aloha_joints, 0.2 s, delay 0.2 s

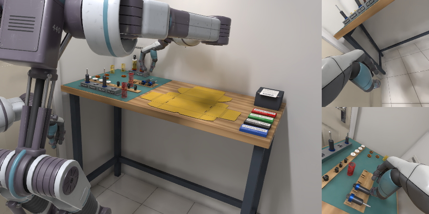R joints 106 39 -91 76 114 -56 -43, 820 -119 942, -9 3 -100, 31 95 0, 24, tips 22 36 154, 34 80 155, 9 81 154. L joints -22 25 -17 141 -16 -58 36, 274 169 688, 0 0 -100, -100 0 0, 20, tips 22 -38 153, 30 -78 154, 6 -78 154. Torso joints 472. Base. Camera -753 -479 1333, 92 16 -36, 19 -98 6
[-0.384, 0.441, -0.294, 2.454, -0.286, -1.018, 0.626, 0.17, 0.022, -0.038, 0.153, 0.030, -0.078, 0.154, 0.006, -0.078, 0.154, 1.843, 0.674, -1.583, 1.326, 1.984, -0.983, -0.744, 0.20, 0.022, 0.036, 0.154, 0.034, 0.080, 0.155, 0.009, 0.081, 0.154, 0.472, 0.000, 0.000, 0.000]

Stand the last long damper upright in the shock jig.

[-0.384, 0.441, -0.294, 2.453, -0.285, -1.018, 0.626, 0.17, 0.022, -0.038, 0.153, 0.030, -0.078, 0.155, 0.006, -0.079, 0.154, 1.827, 0.651, -1.562, 1.238, 2.031, -1.043, -0.789, 0.20, 0.021, 0.035, 0.154, 0.034, 0.081, 0.155, 0.009, 0.081, 0.154, 0.473, 0.000, 0.000, 0.000]
